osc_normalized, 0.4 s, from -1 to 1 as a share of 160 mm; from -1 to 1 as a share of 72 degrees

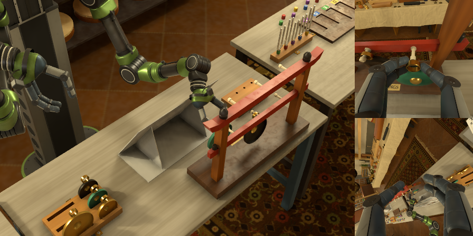R 670 -318 710, 58 34 -74, -45 -63 -64, 40, tips 0 -28 145, 12 28 147, -12 29 146. L 710 270 231, 85 4 -52, -4 -99 -15, 22, tips 0 20 145, 12 -18 146, -12 -19 146. Base. Camera 1518 -728 1587, -50 48 -72, 68 73 1

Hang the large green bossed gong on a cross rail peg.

[0.000, 0.000, 0.000, 0.000, 0.000, 0.000, 0.37, 0.000, 0.000, 0.000, 0.000, 0.000, 0.000, 0.000, 0.000, 0.000, 0.009, 0.004, -0.013, 0.003, 0.002, 0.000, 0.88, 0.000, 0.000, 0.000, 0.000, 0.000, 0.000, 0.000, 0.000, 0.000, 0.000, 0.000, 0.000]
